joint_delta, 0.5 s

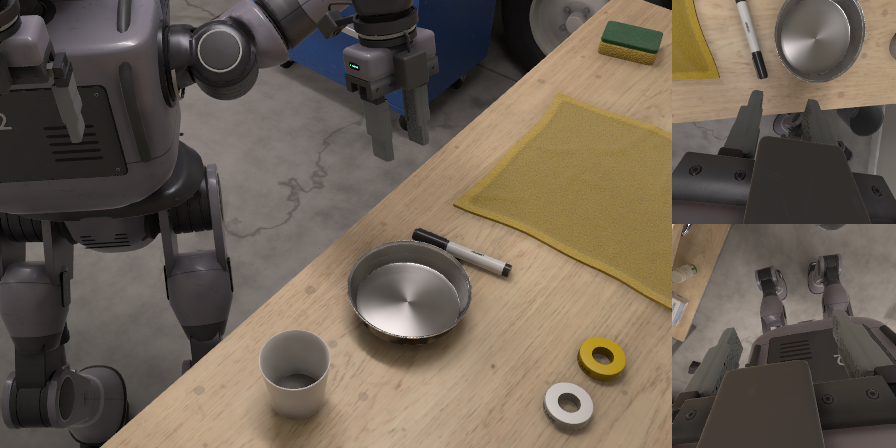R joints 141 -1 -88 80 140 -98 85, 274 54 238, 0 0 -100, 0 -100 0, 94. L joints 51 124 -18 121 -63 95 -134, 258 464 178, 27 13 -95, 51 -86 3, 42. Torso joints 280. Camera 933 335 754, -69 5 -72, 8 100 0

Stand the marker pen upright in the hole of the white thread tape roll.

R500500500498500499500500 L590546201550285273629500
